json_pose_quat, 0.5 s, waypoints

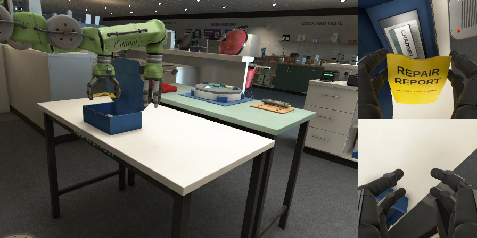R 562 -305 172, 0 0 -100, -76 -64 1, 43, tips 18 -30 147, 18 29 146, -18 30 146, -18 -29 146. L 530 -3 142, -1 0 -100, -96 27 1, 99, tips 18 60 147, 18 -55 147, -18 -55 147, -18 58 146. Base. Camera -56 -1027 389, 70 65 -28, 69 -72 7
{"right": {"position": [0.562, -0.305, 0.172], "rotation": [0.003, 0.907, -0.422, -0.001], "gripper": 0.043, "thumb": [0.018, -0.030, 0.147], "index": [0.018, 0.029, 0.146], "middle": [-0.018, 0.030, 0.146], "ring": [-0.018, -0.029, 0.146]}, "left": {"position": [0.530, -0.003, 0.142], "rotation": [0.002, 0.605, -0.796, -0.003], "gripper": 0.099, "thumb": [0.018, 0.060, 0.147], "index": [0.018, -0.055, 0.147], "middle": [-0.018, -0.055, 0.147], "ring": [-0.018, 0.058, 0.146]}, "base": [0.000, 0.000, 0.000]}

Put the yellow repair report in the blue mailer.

{"right": {"position": [0.563, -0.306, 0.171], "index": [0.018, 0.030, 0.146]}, "left": {"position": [0.551, -0.070, 0.142], "rotation": [0.002, 0.709, -0.705, 0.003], "gripper": 0.091, "thumb": [0.018, 0.058, 0.148], "index": [0.018, -0.049, 0.148], "middle": [-0.018, -0.049, 0.148], "ring": [-0.018, 0.051, 0.148]}}
